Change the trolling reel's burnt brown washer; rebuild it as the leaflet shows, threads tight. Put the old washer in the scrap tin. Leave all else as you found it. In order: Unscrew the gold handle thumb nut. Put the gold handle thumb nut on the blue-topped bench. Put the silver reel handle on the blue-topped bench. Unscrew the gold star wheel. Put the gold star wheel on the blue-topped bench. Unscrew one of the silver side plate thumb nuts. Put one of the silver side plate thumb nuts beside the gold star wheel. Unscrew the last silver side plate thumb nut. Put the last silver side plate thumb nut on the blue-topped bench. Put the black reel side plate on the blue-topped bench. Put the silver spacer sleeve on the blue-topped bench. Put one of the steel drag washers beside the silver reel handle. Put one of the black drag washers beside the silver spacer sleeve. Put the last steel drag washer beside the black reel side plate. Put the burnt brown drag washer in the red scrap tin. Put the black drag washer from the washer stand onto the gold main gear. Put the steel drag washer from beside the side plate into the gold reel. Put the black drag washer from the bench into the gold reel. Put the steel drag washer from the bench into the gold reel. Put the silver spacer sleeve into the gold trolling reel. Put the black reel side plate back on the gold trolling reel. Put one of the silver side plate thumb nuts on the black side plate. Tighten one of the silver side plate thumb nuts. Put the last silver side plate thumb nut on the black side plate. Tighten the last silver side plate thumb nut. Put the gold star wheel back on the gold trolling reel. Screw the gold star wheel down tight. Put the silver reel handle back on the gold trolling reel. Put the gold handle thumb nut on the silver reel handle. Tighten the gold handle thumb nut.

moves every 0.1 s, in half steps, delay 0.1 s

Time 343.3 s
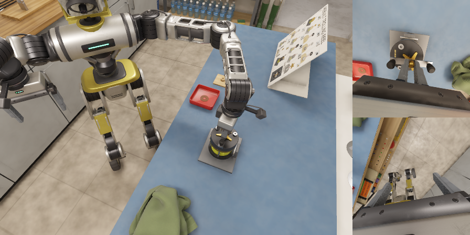C553 R398625351500600500407500464110e329582366 L541663355500600500441500419015e541611427

L500502500500610500500e500498502
L500502500500610500500
L500502500500610500500
L500502500500610500500
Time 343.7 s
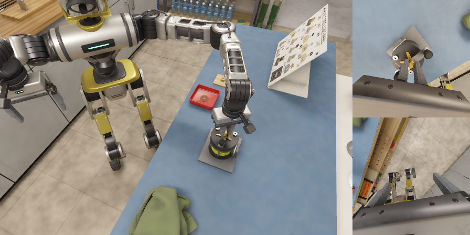C553 R398625351500600500407500464110e329582366 L541663355500600500400500491015e541611427

L500502500500610500500e500496502
L502502500500610500500
L502502500500610500500
L502502500500608500500
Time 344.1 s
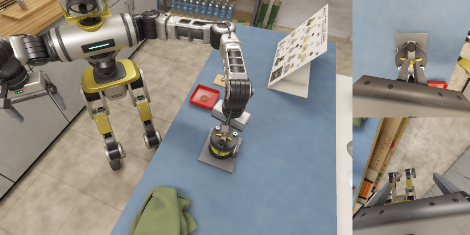C553 R398625351500600500407500464110e329582366 L541663355500600500427500568015e541611427

L502502500500608500500
L502502500498610500500e502498504
L502502500498610500500
L502502500500610500500
